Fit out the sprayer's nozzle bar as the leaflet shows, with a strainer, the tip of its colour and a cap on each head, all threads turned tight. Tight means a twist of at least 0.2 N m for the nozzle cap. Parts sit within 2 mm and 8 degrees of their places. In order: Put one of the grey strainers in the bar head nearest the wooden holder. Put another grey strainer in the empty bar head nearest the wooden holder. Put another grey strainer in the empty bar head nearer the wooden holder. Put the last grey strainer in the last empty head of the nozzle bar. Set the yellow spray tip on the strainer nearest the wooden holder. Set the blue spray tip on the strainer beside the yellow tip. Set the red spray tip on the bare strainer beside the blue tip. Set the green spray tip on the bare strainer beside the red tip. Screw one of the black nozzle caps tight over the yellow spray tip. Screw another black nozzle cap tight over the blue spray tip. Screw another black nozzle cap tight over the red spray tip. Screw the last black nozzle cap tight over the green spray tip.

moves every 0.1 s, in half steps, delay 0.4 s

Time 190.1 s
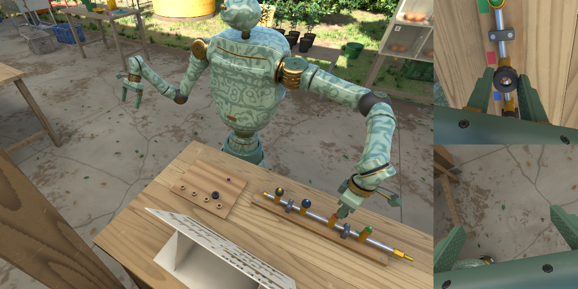C542 R381664515471588462420500561110e447667543 L606666350500600500426500433031e636602415

L501518501
L501516501
L500514500
L500512500500508500500
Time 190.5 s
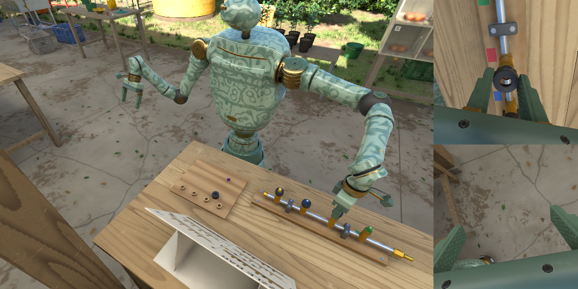C542 R381664515471588462420500561110e447667543 L604670352500600500426500433031e636602415

L500510503500546500500
L500504503500588500500
L500504503500610500500
L500504503500614500500
